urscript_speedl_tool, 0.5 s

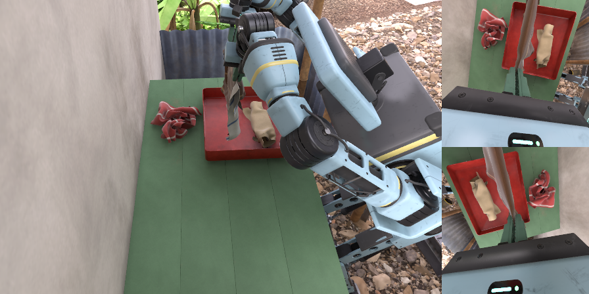R 36 650 1063, -17 97 -19, -98 -18 -5, 3. L 48 637 871, -18 93 33, 98 17 5, 3. Base. Camera 974, 0 73 68, 100 0 0

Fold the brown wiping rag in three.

speedl(in_tool([-0.075, -0.074, 0.033, 0.09, 0.01, 0.00]), a=5) # right
rq_move(254) # right
speedl(in_tool([0.048, 0.075, 0.066, -0.10, 0.01, -0.04]), a=5) # left
rq_move(254) # left
set_base([0.000, 0.000, 0.000])
